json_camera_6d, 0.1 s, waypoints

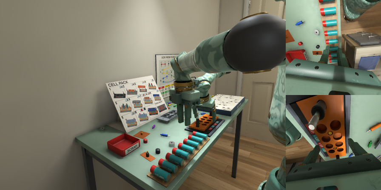R 351 128 888, 27 85 45, -74 -11 66, 92. L 156 98 590, 8 97 22, 48 16 -86, 25. Base. Camera 388, -5 -97 -22
{"right": {"position": [0.351, 0.128, 0.888], "rotation": [-0.613, 0.517, -0.598, -0.742, -0.114, 0.661], "gripper": 0.092}, "left": {"position": [0.156, 0.098, 0.590], "rotation": [0.871, -0.174, 0.459, 0.485, 0.158, -0.860], "gripper": 0.025}, "base": [0.000, 0.000, 0.000]}

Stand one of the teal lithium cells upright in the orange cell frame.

{"right": {"position": [0.385, 0.084, 0.926], "rotation": [-0.615, 0.518, -0.594, -0.741, -0.124, 0.660], "gripper": 0.092}, "left": {"position": [0.127, 0.117, 0.576], "rotation": [0.964, -0.172, 0.203, 0.229, 0.150, -0.962], "gripper": 0.028}, "base": [0.000, 0.000, 0.000]}
